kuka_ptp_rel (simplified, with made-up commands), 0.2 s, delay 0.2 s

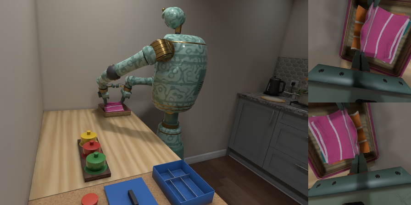R joints 37 14 -62 86 48 -98 35, 467 -59 75, 36 -2 -93, 75 -59 30, 2. L joints 62 13 -84 52 97 -63 -75, 547 53 73, 10 -35 -93, -79 54 -29, 3. Torso joints 449. Base. Camera -367 1201 537, 38 -88 -28, -90 -42 10

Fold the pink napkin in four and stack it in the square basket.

R: PTP_REL {A1 -0.12, A2 -0.06, A3 -0.45, A4 -0.79, A5 -1.33, A6 1.37, A7 -0.20}
L: PTP_REL {A1 -0.53, A2 -1.15, A3 0.44, A4 -2.32, A5 0.01, A6 0.89, A7 -1.99}
L: GRIP(4.6)
